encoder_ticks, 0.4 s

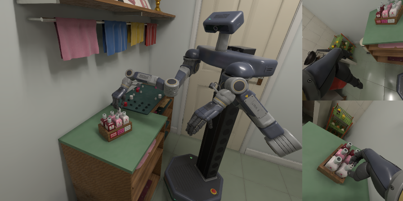R joints -35 75 83 78 -35 -83 -78, 615 -159 163, 6 1 -100, 82 57 6, 19, tips 15 29 124, 24 64 125, 6 63 124, -10 42 58, -21 40 52. L joints 100 63 -54 144 79 -102 28, 293 294 264, 0 0 -100, -100 0 0, 96, tips 15 12 123, 21 -106 124, 4 -106 125, -13 -107 122, -28 -104 102. Torso joints 579. Base. Camera 677 765 678, -26 -85 -45, -96 28 4
1645,2902,2992,2939,1651,1107,1158,19,15,29,124,24,64,125,6,63,124,-10,42,58,-21,40,52,3190,2762,1436,3685,2949,892,2369,96,15,12,123,21,-106,124,4,-106,125,-13,-107,122,-28,-104,102,579,0,0,2048

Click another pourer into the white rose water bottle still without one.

1645,2908,2986,2946,1645,1099,1162,26,15,26,124,24,68,125,6,68,125,-10,40,63,-22,40,56,3191,2761,1436,3685,2950,892,2368,96,15,12,123,21,-106,124,4,-106,125,-13,-107,122,-28,-104,102,579,0,0,2048
